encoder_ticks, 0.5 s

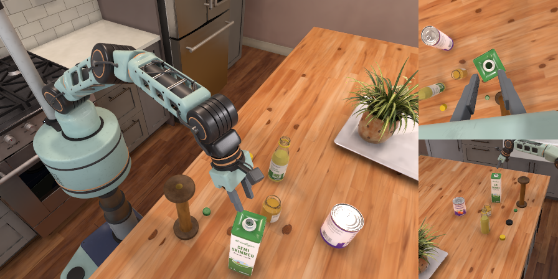R joints 78 53 -30 42 28 65 -10, 52 -812 321, 1 -42 -91, -100 -3 0, 32. Torso joints 353. Camera -242 -964 858, 53 47 -71, 65 -76 -2
2935,2651,1705,2526,2365,2784,1931,32,353

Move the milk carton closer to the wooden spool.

2936,2654,1706,2524,2365,2782,1933,32,353
